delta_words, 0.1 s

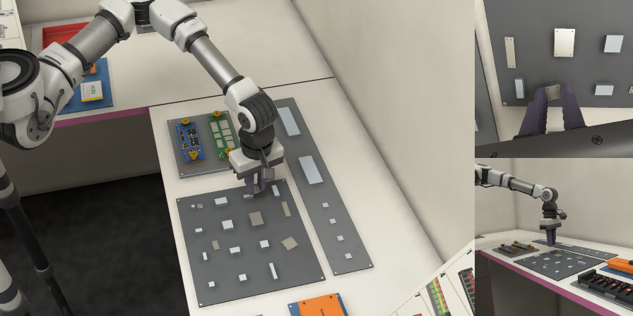R 37 963 821, 0 100 0, -89 0 -46, 18. Base. Camera 1018, 0 73 69, 100 0 0

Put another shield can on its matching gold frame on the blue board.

R left 38 away 37 cw 3 close 18 B500500500
